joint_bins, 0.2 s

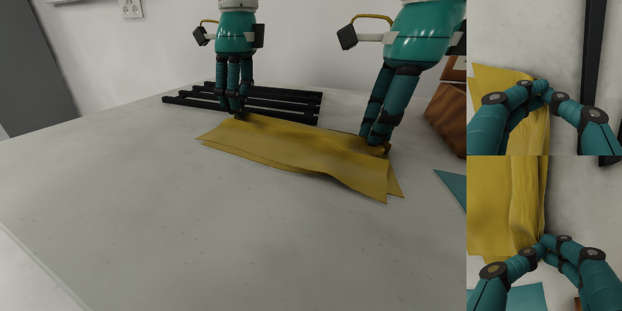R joints 104 38 -81 88 92 -82 75, 499 -19 31, 0 1 -100, 100 -5 0, 0, tips 0 -5 145, 12 4 146, -12 5 146. L joints 124 61 -118 101 -71 58 51, 505 205 32, 1 0 -100, 100 -5 1, 0, tips 0 4 145, 12 -3 144, -12 -7 146. Torso joints 440. Base. Head 28 32. Camera 183 42 150, 75 40 -53, 47 -88 0

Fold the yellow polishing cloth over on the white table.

128 126 129 121 129 127 123 0 128 128 128 128 128 128 128 128 128 127 126 130 121 131 130 123 0 128 128 128 128 128 128 128 128 128 128 128 128 128 128 128
